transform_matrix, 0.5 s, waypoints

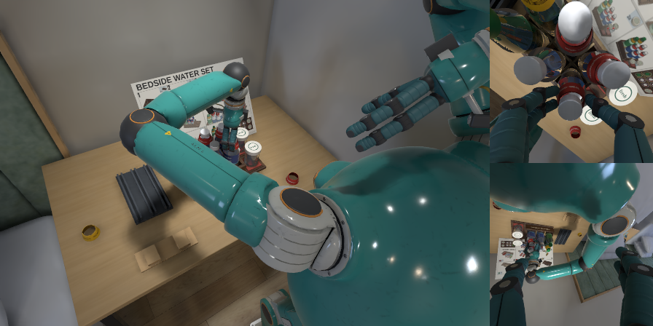R 107 92 525, 33 54 -78, -59 76 28, 126, tips 0 -75 146, 12 74 147, -12 74 147. L 474 148 156, 0 0 -100, 82 -58 0, 38, tips 0 28 145, 12 -26 146, -12 -27 146. Base. Camera -110 411 775, 58 -32 -75, -39 -92 9
right matrix: -0.739 -0.590 0.325 0.107 -0.367 0.757 0.540 0.092 -0.565 0.280 -0.776 0.525; gripper: 0.126; thumb: 0.000 -0.075 0.146; index: 0.012 0.074 0.147; middle: -0.012 0.074 0.147
left matrix: 0.576 0.818 -0.005 0.474 0.818 -0.576 0.001 0.148 -0.002 -0.004 -1.000 0.156; gripper: 0.038; thumb: 0.000 0.028 0.145; index: 0.012 -0.026 0.146; middle: -0.012 -0.027 0.146
base: 0.000 0.000 0.000

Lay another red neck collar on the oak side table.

left matrix: 0.583 0.813 0.005 0.475 0.813 -0.583 -0.001 0.148 0.003 0.004 -1.000 0.173; gripper: 0.021; thumb: 0.000 0.022 0.144; index: 0.012 -0.021 0.145; middle: -0.012 -0.020 0.145
